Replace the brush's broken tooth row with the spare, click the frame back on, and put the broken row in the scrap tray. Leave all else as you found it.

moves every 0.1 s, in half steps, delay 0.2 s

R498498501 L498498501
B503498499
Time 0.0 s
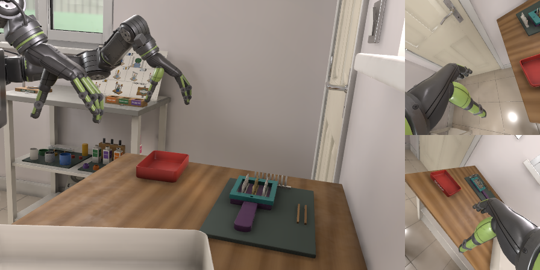C514 R433540444500600500599500512096t515488623i521606624m504606625r487607622l472604602e349507396 L475546544499600500401499488096t515512623i521394624m504394625r487393622l472396602e409529598

B510491497
R501498502 B520483495
L505502497 B530474493
B537468490
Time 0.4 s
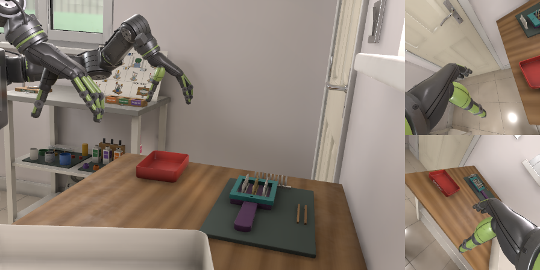C514 R436540441501600500599499512096t515488623i521606624m504606625r487607622l472604602e353507393 L478545541500600500401500488096t515512623i521394624m504394625r487393622l472396602e414529594

B543462488
B547459487
B548458488
B547460488
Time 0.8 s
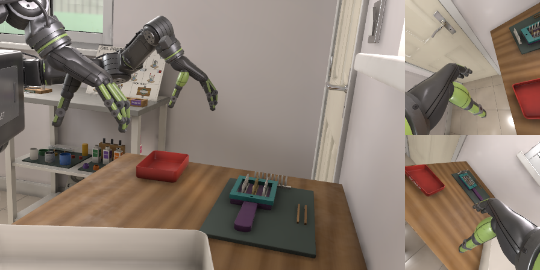C514 R454540424500600500600500508096t515488623i521606624m504606625r487607622l472604602e368507379 L499546522499600500400499492096t515512623i521394624m504394625r487393622l472396602e436529578

B543462489
B538467490
B530474492
B523481493
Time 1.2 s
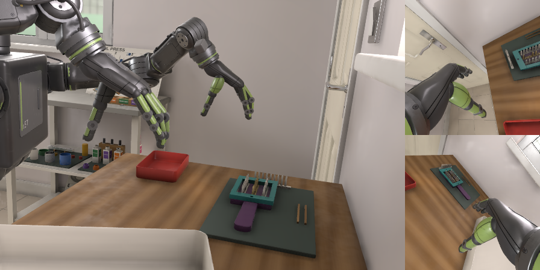C514 R472541405500600501600500505096t515488623i521606624m504606625r487607622l472604602e384507364 L521547502499600500400499495096t515512623i521394624m504394625r487393622l472396602e458529561

B513489496
hold
hold
hold
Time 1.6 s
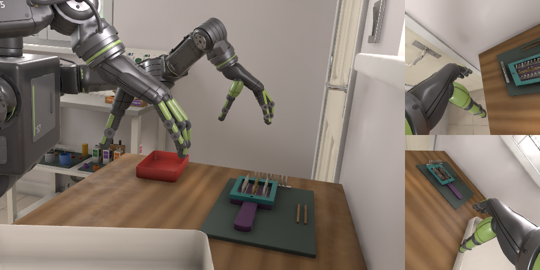C514 R477541399500600500600500504096t515488623i521606624m504606625r487607622l472604602e389506359 L527546495499600500400499496096t515512623i521394624m504394625r487393622l472396602e466529555

hold
hold
hold
hold
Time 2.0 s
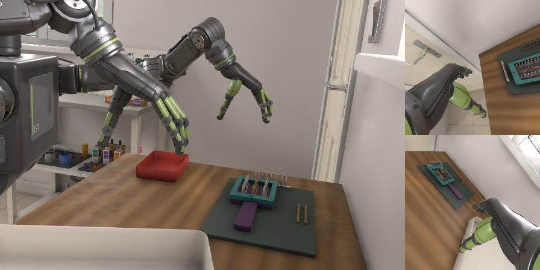C514 R477540400500600500600500504096t515488623i521606624m504606625r487607622l472604602e389507359 L527546496499600500400499496096t515512623i521394624m504394625r487393622l472396602e466529555

hold
hold
hold
R497512499501494497500t500505501i500495501m500495500r500495500l500497502 L503504483500504500500
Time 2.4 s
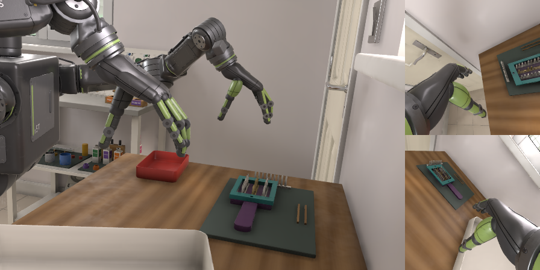C514 R477540400500600500600500504096t515488623i521606624m504606625r487607622l472604602e389507359 L527546496499600500400499496096t515512623i521394624m504394625r487393622l472396602e466529555

R496526501502486496500 L508510461500510500500
R497542502503476493500t500505501i500493501m500495500r500495500l500497502 L514516438500516500500
R501552504502470492500t500506500i500495500m500495500r500495500l500496502 L517520424499520498500
R508552512503466491500t500506500i500495500m500495500r500495500 L518528419499522498500
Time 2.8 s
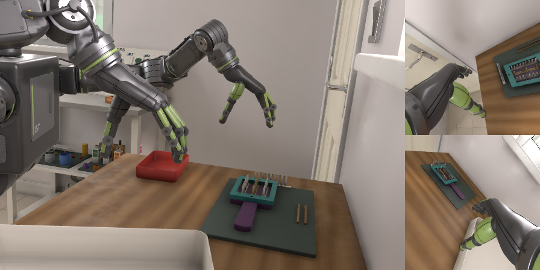C514 R477546399503600502599497513092t515493624i521600625m504601625r488601622l472601604e388516355 L529548488499600500400499503096t515512623i521394624m504394625r487393622l472396602e467530549

R518546517503468491500t500505500i500496500m500495500r500495500l500497501 L519534423501522497500e499500443
R543538529503470493500t500505500i500495500m500495500r500495500 L515540435501520497500e497490456
R564530539503474493500t500506500i500495500m500495500r500495500 L514542448499516498500e497488466
R575522544503478493500t500506500i500496500m500495500r500495500l501491503 L512538463497512499500e497494478
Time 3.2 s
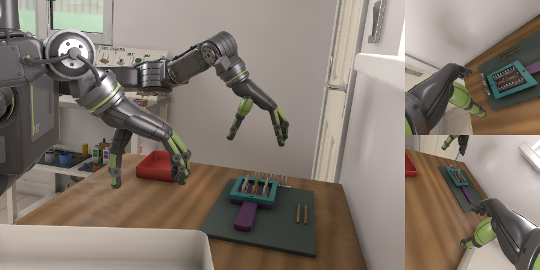C514 R482557403508600505593490537079t515500624i521593626m504595625r488595622l472597606e392526353 L533556471500600501402500519096t515512623i521394624m504394625r487393622l472396602e467530536

R579512546503480493500t500505500i500496500m500495500r500495500l501485504e623624527 L506528477499510498500e497496485
R579508551503478493500t500505500i500496500m500495500r500495500 L501514490499506498500e501494490
R579506551500478493500t500505500i500496500m500495500r500495500l500493501 L499502498e499492496
R578508549500480493500t500505500i500495500m500495500r500495500l500496500 Le499488498
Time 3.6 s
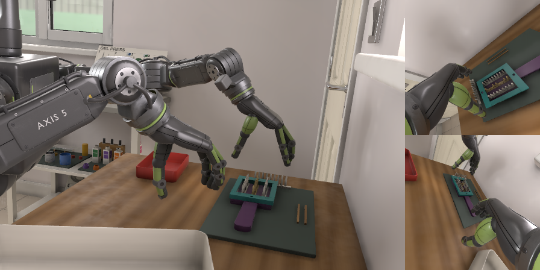C514 R499561412511599510585486551066t515507624i521587625m504589625r488589622l473584609e418551358 L535563465500600500404500527096t515512623i521394624m504394625r487393622l472396602e467528533

R579510551503480493500t500504500i500495500m500495500r500495500l500497500
R502502496500500500500t500504500i500495500m500495500r500495500l500496500
Rt500504500i500495500m500495500r500495500l500496500
R496500491t500504500i500495500m500495500r500495500
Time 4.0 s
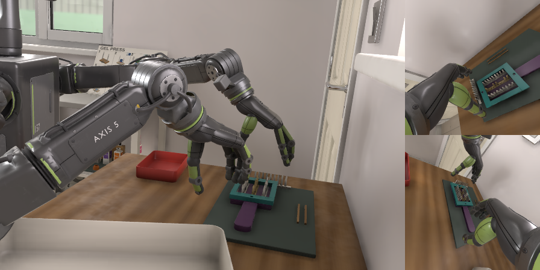C514 R508561418513599510580484558055t515512624i521581625m504582625r488582622l473579609e428556363 L535563466500600499404500526096t515512623i521394624m504394625r487393622l472396602e466527533

Rt500504500i500495500m500495500r500495500l500496500
Rt500504500i500495500m500495500r500495500l500496500
R498500494t500504500i500495500m500495500r500495500l500496500
Rt500504500i500495500m500495500r500495500l500496500
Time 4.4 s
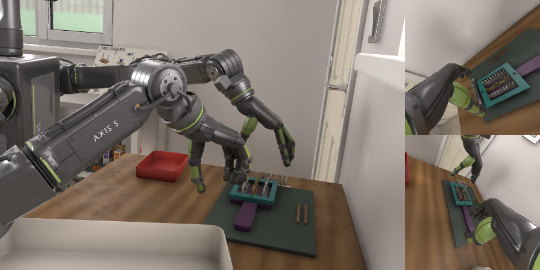C514 R508561418513599509580484557044t515517624i521575626m504576625r488576622l473574609e428555363 L535563466500600499404500526096t515512623i521394624m504394625r487393622l472396602e466527533

Rt500504500i500495500m500495500r500495500l500496500e498492497 L498498494
Rt500504500i500494500m500495500r500495500l500495500e492482491
Rt500504500i500494500m500495500r500495500l500495500
Rt500504500i500494500m500495500r500495500l500495500
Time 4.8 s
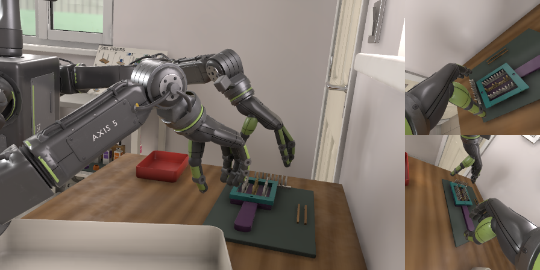C514 R508561417513599510581484557032t515522624i521569626m504570625r488570622l472569609e427554362 L535563465500600500404500526096t515512623i521394624m504394625r487393622l472396602e466527533

Rt500504500i500494500m500495500r500495500l500494500
Rt500505500i500494500m500495500r500495500l500494500
Rt500505500i500494500m500495500r500495500l500494500
Rt500505500i500494500m500495500r500495500l500494500
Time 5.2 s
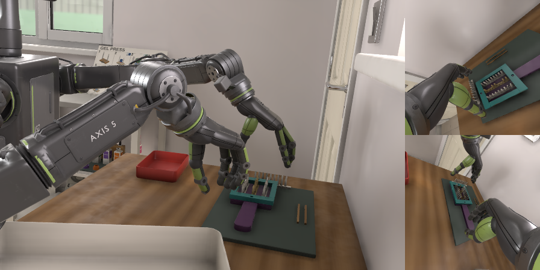C514 R508561416513599510581484557021t515526624i521561626m504563625r488563622l472562610e427553362 L535563464500600500404500526096t515512623i521394624m504394625r487393622l472396602e466527533

Rt500505500i500494500m500495500r500495500l500494500
Rt500505500i500494500m500495500r500495500l500495500
Rt499505500i500495500m500495500r500495500
Rt499505500m500495500r500495500
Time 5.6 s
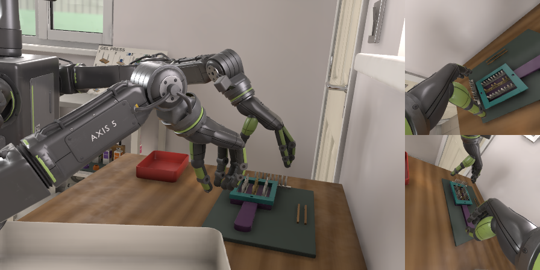C514 R508561417513599510580484557008t516533624i521554626m504557626r488557622l472554610e427553362 L535563465500600500404500526096t515512623i521394624m504394625r487393622l472396602e466527533

Rt500505500m500495500r500495500
Rt500505500r500497500e494488494
Rt500505500e488472489
Rt500503499i500498499m500499499e483460485
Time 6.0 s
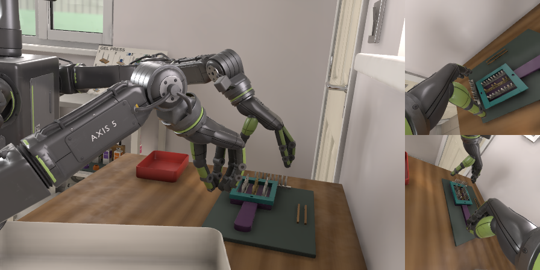C514 R508561417513599510580484557000t515538625i521551626m504551626r488551622l472553610e427552362 L535563465500600500404500526096t515512623i521394624m504394625r487393622l472396602e466527533

Rt502515495i499491497m500496498e484460487
Rt503526488i499485493m500493496e486468490
Rt502520492i499489495m500495498e487472492
Rt501509496i498494497m500498499e491472494
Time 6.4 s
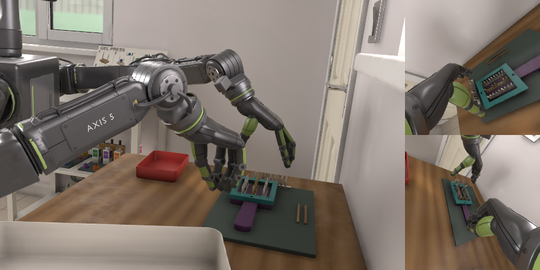C514 R508561417513599510580484557000t515543624i523550626m504549624r488551622l472553610e424544359 L535563465500600500404500526096t515512623i521394624m504394625r487393622l472396602e466527533

Rt501497500i497501500m501500500e491474494
Rm501500500e491474494
Rt501499500m500499500e491474497 Le499498498
Rt501500500m499500500e493476497 Le499500496
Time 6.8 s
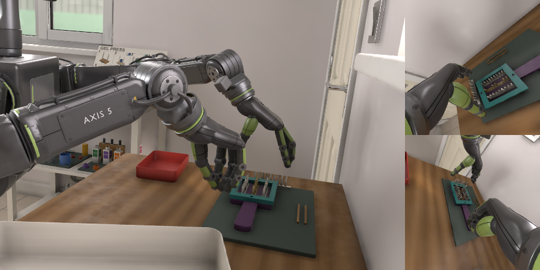C514 R508561417513599510581484557000t514543623i522551625m504550625r488551622l472553610e422538358 L535563465500600500404500526096t515512623i521394624m504394625r487393622l472396602e466527533

Re492478498
Ri500499500e492478498
R497498502e496478501
Rt501500500e496478501
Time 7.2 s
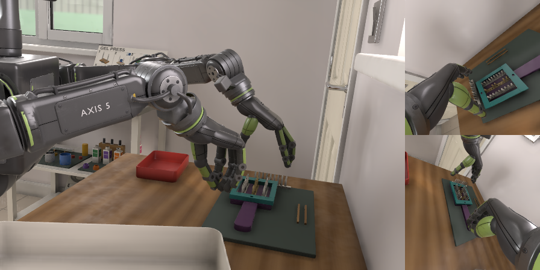C514 R508561417513599510580484557000t514543623i522551625m503550625r488551622l472553610e421533358 L535563465500600500404500526096t515512623i521394624m504394625r487393622l472396602e466527533

Re496478501
Rm501500500e493476500
hold
R498498501
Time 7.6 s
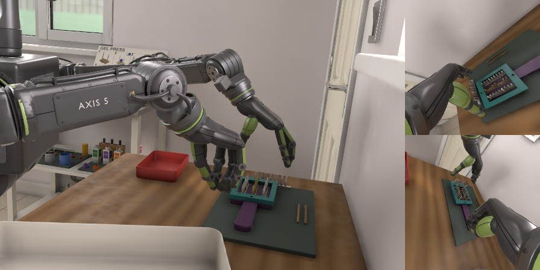C514 R508561417513599510580484557000t514543623i522551626m504550625r488551622l472553610e420528358 L535563464500600500404500526096t515512623i521394624m504394625r487393622l472396602e466527533

Rm500499500
hold
hold
R512504511500496500500 L489504483
R526510521502492499500e528488513 L481512464e496492472
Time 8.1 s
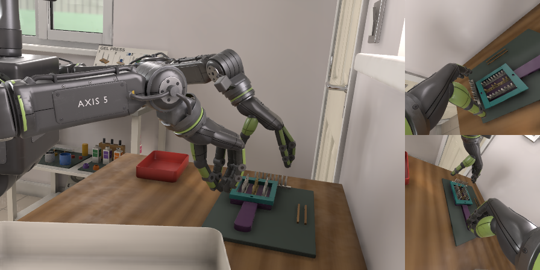C514 R508561417513599510580484557000t514543623i522551626m504550625r488551622l472553610e419527358 L535563465500600500404500526096t515512623i521394624m504394625r487393622l472396602e466527533

R538516528502490499500 L480524456e496496462
R541518530502490496500 L482530459e497510463
R544520534502488496500 L485534467e497514471
R544520534502488496500 L490534478e499518477
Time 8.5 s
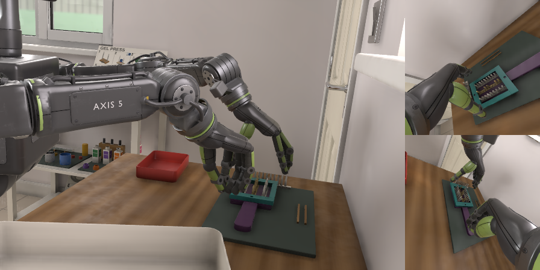C514 R514564421513598511577483561000t514542623i522551626m504549625r488551622l472553610e427525361 L532567457500600500404500526096t515512623i521394624m504394625r487393622l472396602e466527527

R540520531502490496500 L494530487
R536524529502490496500 L493528490
R524526522 L495518496
R513524516
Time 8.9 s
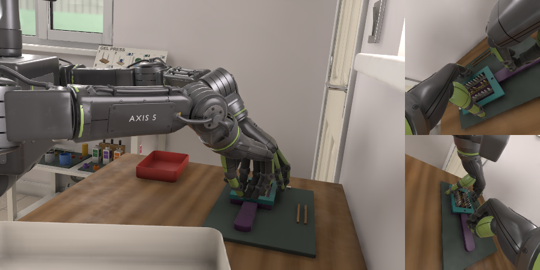C514 R524569428514598514571480567000t514542623i522551626m504549625r488551622l472553610e437526367 L530575452500600500404500526096t515512623i521394624m504394625r487393622l472396602e465531525

R505524511499498498500 L497498502
R500522507
R499514506500500500500
Rt502515493i499490496m500495497
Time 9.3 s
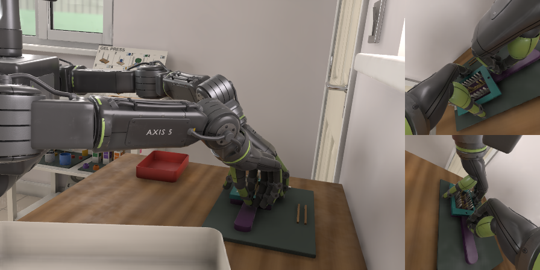C514 R527574430515598515569479569000t514543623i522551626m504550625r488551622l472553610e439528368 L530576452500600500404500526096t515512623i521394624m504394625r487393622l472396602e466531525

Rt505531482i498481490m501491494
R498512501t507538474i497476486m501488493
Rt508536476
Ri499477487
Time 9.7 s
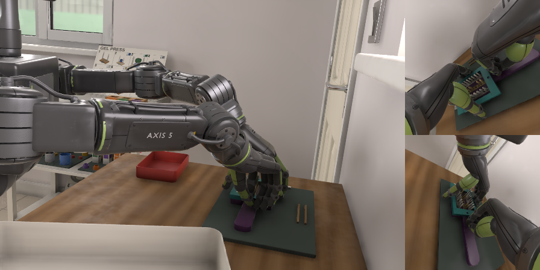C514 R527575431515598515569478569000t513547621i521549625m504549624r488551622l472553610e440528368 L530576452500600500404500526096t515512623i521394624m504394625r487393622l472396602e465531524

Ri498477487 L498496501
Rt508535477 L497496502
L496496501
L498496501
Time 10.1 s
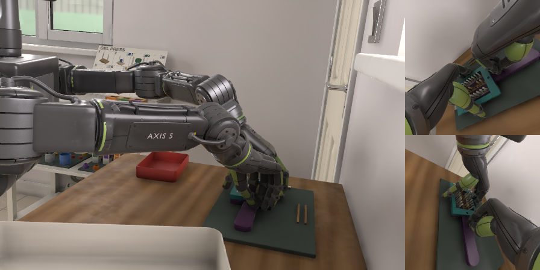C514 R527575431516598515569478569000t514548621i521549625m506550624r488551622l472553610e440528368 L529576452500600500404500526096t515512623i521394624m504394625r487393622l472396602e465531524

Rt507534476m499488494
Rt505528481i498481490m498490495
R496508501t504521487i499486494m499493497 Lt500489501i500511501m500512500r500512500l500509504
R497506499t503512492i500491496m501496499 L501500502500502500500
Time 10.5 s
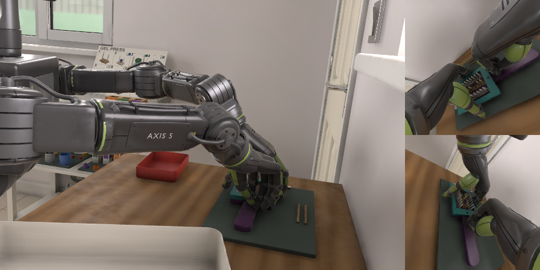C514 R527575431515598515569478569000t512550620i521548624m502549624r488551622l472553610e440528368 L529576452500600500404500526096t515512623i521394624m504394625r487393622l472396602e465531524

R497504499t503504496i504496499m501498500 Lt500493501i500504501m500511500r500511500l500507503
R497506499t503496500i505502502m501500502 L498500501m500499500r500499500l500503502
R496512501t500492501i501505502m501502502 Lt500479502i500511502m500503500r500502500
R496520501m500502502 Lt501458498i499522501m500509500r500504500
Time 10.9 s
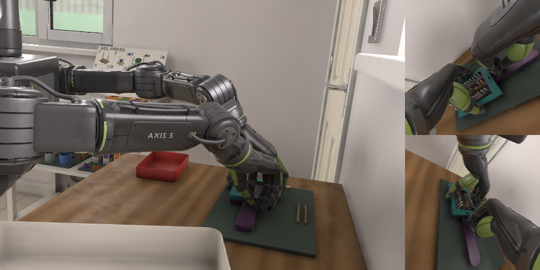C514 R527575431515598515569478569000t513548619i523547625m502549624r488551622l472553610e440528368 L530576452500600500404500527089t515505624i521401626m504403625r487403622l472404607e465531524

R496528501i501503501 Lt503446492i499529500m500515499r501507501
R493536500 Lr501508501
R493544500 Li500530500m501516500l500501500
R492550498 Lt502448492
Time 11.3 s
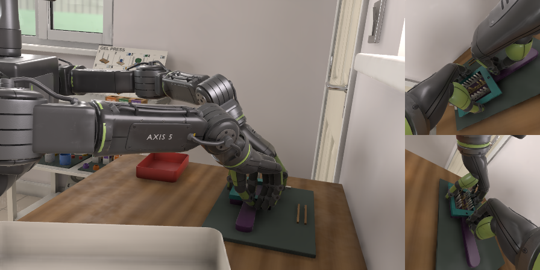C514 R528575431517597516569477569000t513544619i523550625m503548623r488551622l472553610e440529368 L529576452500600500404500527083t516501625i521402625m503402625r488403621l472406607e465531524

R492552498m499504503 L500496500
L502492499
L502486499
Rt499497501 L500480500
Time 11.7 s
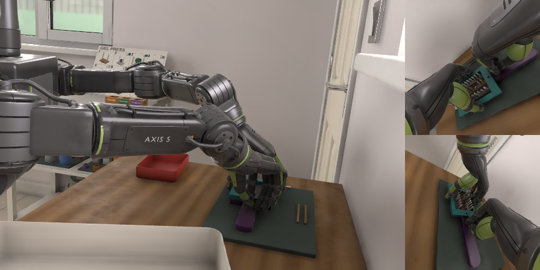C514 R528575431518597517569475568000t513544619i523549625m503548623r488551622l472553610e439530368 L529576452499600500404499527084t516500625i521402625m504402625r488402621l472407607e465531524

R492552498 L500474500
L501476502
Ri500502501 L504486502
L506488501
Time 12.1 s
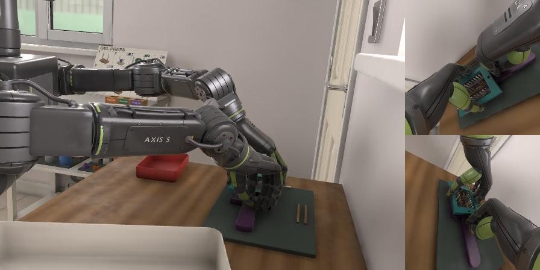C514 R528575431518597517569475568000t513544619i523549625m503548623r488551622l472553610e439530368 L529572452500600500404500527084t516501625i521402625m504402625r488402622l472407607e465530524

L504488499
Rt499496501 L503490501
L504494502
Rm499504503
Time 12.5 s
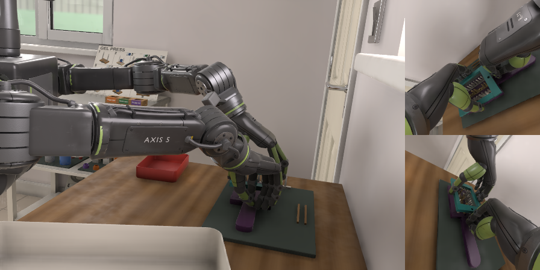C514 R528575431518597517569475568000t513544619i523550626m503548623r488551622l472553610e439530368 L529569451500600500404500527084t516501625i521402625m504402625r488402622l472407607e465528523

Ri500501500
hold
hold
Rt499499501i499500500
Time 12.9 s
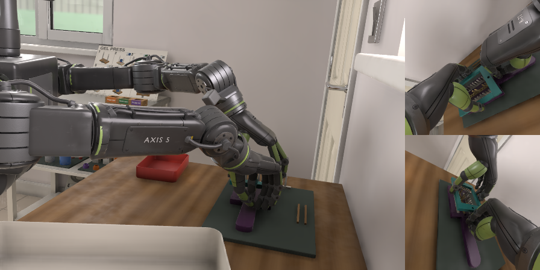C514 R528575431518597517569475568000t513542620i523550625m503548623r488551622l472553610e439530368 L529569452500600500404500527084t516501625i521402625m504402625r488402622l472407607e465528524

Rt502515495i498491497m500499501
Rt505531484i497482491m501494497 L506504501
Rt507537477i496477487m501491496 L508506502
Rt507534478i497477487m502491496
Ri499477487
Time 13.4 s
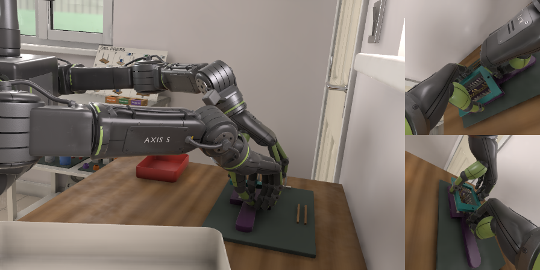C514 R527575432518597517569475568000t513548619i521549625m502548623r488551622l472553610e439530368 L529569452500600500404500527084t516501625i521402625m504402625r488402622l472407607e465528523

Rt508531479m503490495
Ri498477487
R494546494t508529481i498478487 L503494501
R492528491t505517490i499487493m502495497r500502500l500502500 L503476501
R492502488t502496501i501501500m501502501r500505500l500505500e497488499 L493462507t501449492i499531500m500517499
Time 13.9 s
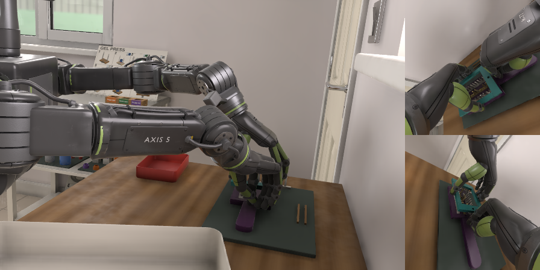C514 R528575432518597517569475568000t513552619i521549625m502549624r488551622l472553610e439530368 L530569452500600500404500527084t516501625i521402625m504402625r488403622l472407607e465528523

R494470487t501484504i502508502m501506502r500505500l500505500e494480499 L464462519
R497446495497504502500t501483504i503507502m501506502r500504500l500504500e496476501 L437468535e509472568
R498446508498514501500m500506501e497472502 L417476545e505474583
R499466513499526503500t500494501i500502500m501502500 L409486551e502484580
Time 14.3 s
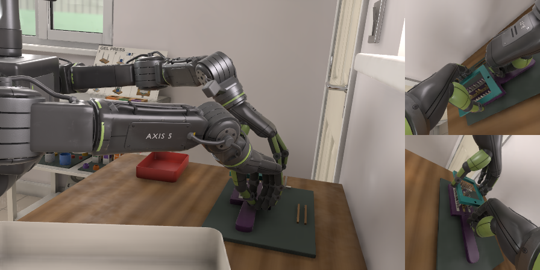C514 R527572429515598515570479569000t513545620i522555626m503553625r488556622l472558610e439526368 L526563454500600500404500527083t516501625i521402625m504402625r488403622l472407607e466523531

R500482512499532506500t500499501 L409494548501498502500e497486572
R502490511500534507500t501500501i499499499 L413496546
R502492511502536506500t501501501 L410494545
R502492513501536504500 L408494546
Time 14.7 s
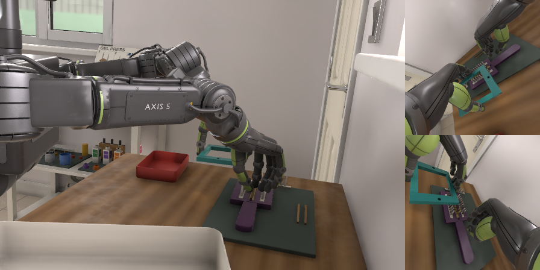C514 R527565431514598512582482554007t513535623i522558627m504557626r488557622l472559610e439520369 L507560464501600500404501527083t516501625i521402625m504402625r488403622l472407607e465520547

R502490513501536504500 L409492548499500503500
R504490514501536504500t501501501i499499499 L413494546
R504494514499538506500e518470527 L421494540e488486537
R505494516499536506500 L434496534
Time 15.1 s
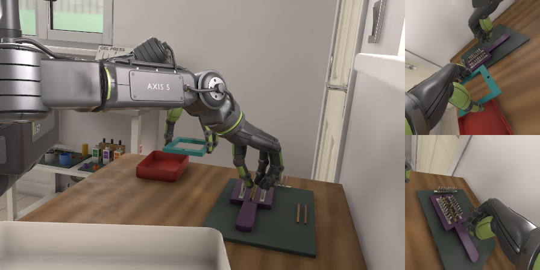C514 R528564433513599509594485531006t514536624i522557626m504557626r488557622l472559610e441515373 L488559474501600500404501526083t516501625i521402625m504402625r488403622l472407607e463518559

R505492516501536504500 L454496525
R504492517502536506500 L472498516
R504494517502536506500 L487498506
R505494516501534504500
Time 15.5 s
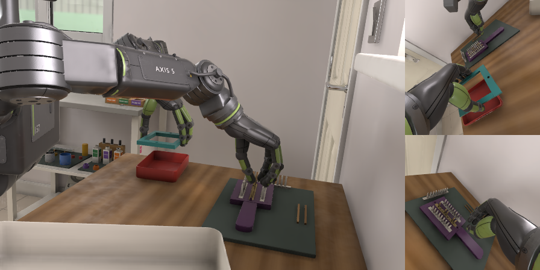C514 R530563436511599506599488504005t515537624i521556625m504557626r488557622l472559610e445510379 L476558480501600500404501526083t516501625i521402625m504402625r488403622l472407607e461516563

R504494514501530504500
R503494512498526504500e518480534
R501496509499518503500
R499496506500510500500
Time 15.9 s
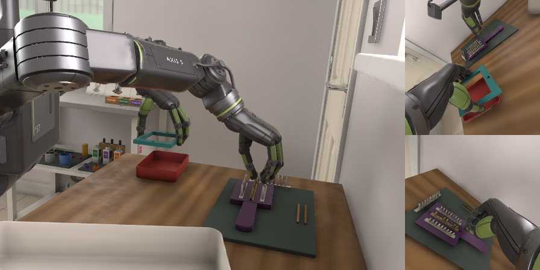C514 R531562439509600504598492480005t515537624i521556625m504557626r488557622l472559610e450506386 L476559480500600500404500526083t516501625i521402625m504402625r488403622l472407607e461516563

Lt500449492m501517499
R498498501498500501500
hold
hold
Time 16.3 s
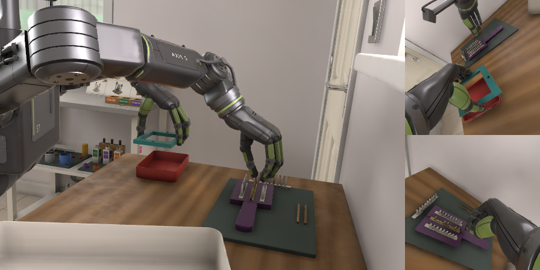C514 R531562439508600503596493474005t515537624i521556625m504557626r488557622l472559610e451505388 L476559480500600500404500526083t515501625i521402625m504402625r488403622l472407607e461516563

hold
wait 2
R497496502 L495496503
R496494501 L492494503
L494494502
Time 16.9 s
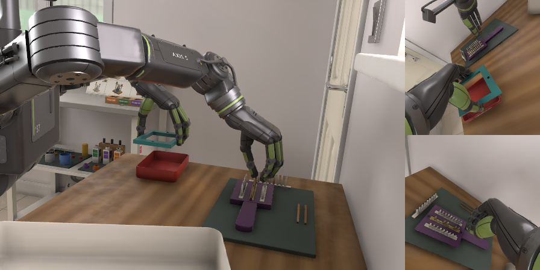C514 R531562439508600503596493474005t515537624i521556625m504557626r488557622l472559610e451505388 L475558480500600500404500526083t515501625i521402625m504402625r488403622l472407607e461516563

hold
hold
R499502520502498496500
R498506537504498495500
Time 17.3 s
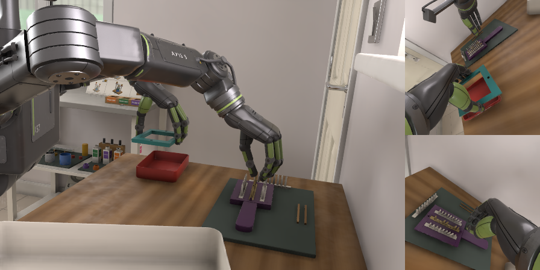C514 R531562439508600503596493474005t515537624i521556625m504557626r488557622l472559610e451505388 L475558480500600500404500526083t515501625i521402625m504402625r488403622l472407607e461516563

R496510553503496493500
R498512559504496492500
R498516544e514502522
R498518526502498496500e509502513
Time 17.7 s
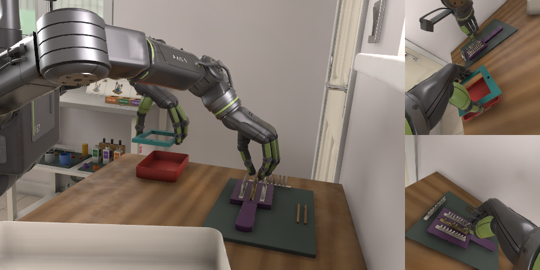C514 R531564449512599506597489476005t515537624i521556625m504557626r488557622l472559610e454506392 L475558480500600500404500526083t515501625i521402625m504402625r488403622l472407607e461516563

R498516511
R498514504
R498512501
R497512499
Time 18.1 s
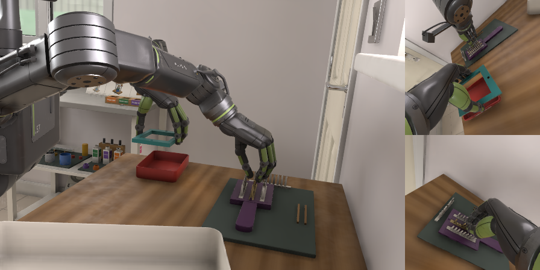C514 R531568453514599507597488477005t515537624i521556625m504557626r488557622l472559610e455507394 L475558480500600500404500526083t515501625i521402625m504402625r488403622l472407607e461516563

R497510499
R498508501
R498506501 Lt502449492r500509501
hold
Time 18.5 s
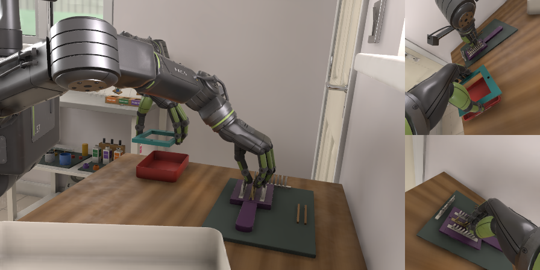C514 R531571452514599507597488477005t515537624i521556625m504557626r488557622l472559610e456508394 L475558480500600500404500526083t515501625i521402625m504402625r488403622l472407607e461516563

hold
hold
hold
hold
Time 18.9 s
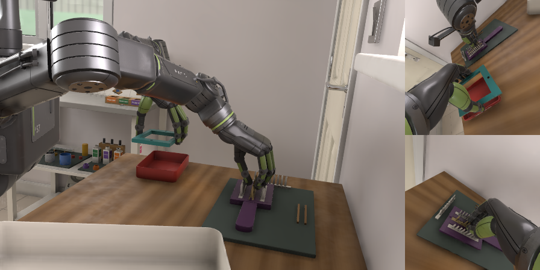C514 R531571452514599507597488477005t515537624i521556625m504557626r488557622l472559610e456509394 L475558480500600500404500526084t515501625i521403625m504403625r487403622l472407607e461516563

Rt500505500i500496500m500494500r500494500l501494500
hold
Rt500505500i500495500m500495500
Rt501504498i500499499m500500499r500498499l500496499
Rt501508497i500497498m500500499r500497499
